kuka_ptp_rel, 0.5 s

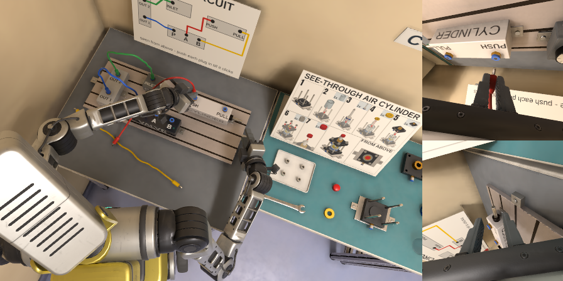R joints -23 13 44 120 -118 57 -115, 373 -442 74, 89 4 -45, -45 20 -87, 33. L joints 76 -14 -88 57 -124 44 -151, 527 -255 120, 44 -57 -69, 78 63 -3, 12. Torso joints 461. Base. Camera 15 -221 1182, 30 -8 -95, -6 -100 6

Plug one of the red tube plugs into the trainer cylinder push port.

R: PTP_REL {A1 0.04, A2 0.03, A3 -0.02, A4 -0.05, A5 -0.02, A6 0.01, A7 0.01}
L: PTP_REL {A1 -0.54, A2 -1.03, A3 -0.66, A4 -2.32, A5 0.10, A6 -1.68, A7 -2.20}
L: GRIP(0.0)
